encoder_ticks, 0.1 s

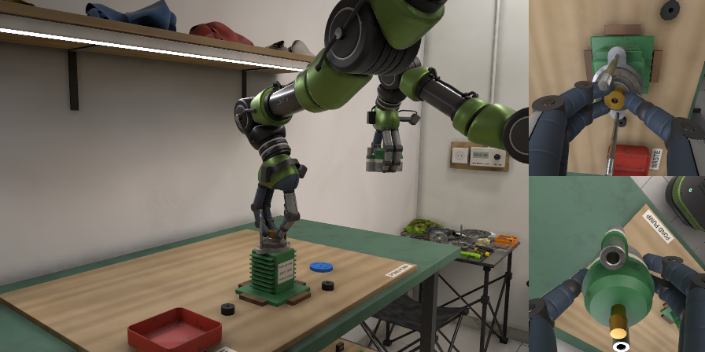R joints 13 18 102 -18 -83 -155, 592 -372 249, 0 0 -100, -75 66 0, 49, tips 0 -33 145, 12 33 146, -12 33 146. L joints -20 51 27 9 -112 16, 638 5 142, 9 0 -100, -99 9 -9, 10, tips 0 14 144, 12 -12 145, -12 -13 145. Torso joints 760. Base. Camera 60 715 366, 64 -76 -12, -76 -65 0
2193,2251,3209,1842,1098,281,49,0,-33,145,12,33,146,-12,33,146,1820,2632,2360,2148,769,2225,10,0,14,144,12,-12,145,-12,-13,145,760,0,0,2048

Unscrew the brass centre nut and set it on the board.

2193,2252,3209,1842,1097,281,34,0,-10,140,12,14,141,-12,15,142,1852,2550,2517,2374,838,2683,0,0,-6,134,12,1,139,-12,2,139,760,0,0,2048
